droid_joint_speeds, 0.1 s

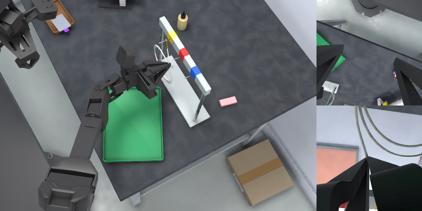R joints 50 44 73 -103 54 99, 598 -85 171, 99 -4 -11, 0 93 -36, 1. L joints 60 18 62 2 100 63, 274 83 276, -3 -1 -100, -5 100 -1, 66. Camera 282 -471 1105, 23 29 -93, 84 -54 3

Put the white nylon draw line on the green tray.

[0.05, -0.11, 0.19, 0.01, 0.05, 0.05, 1.00, 0.00, 0.00, 0.00, 0.00, 0.00, 0.00, 0.00]
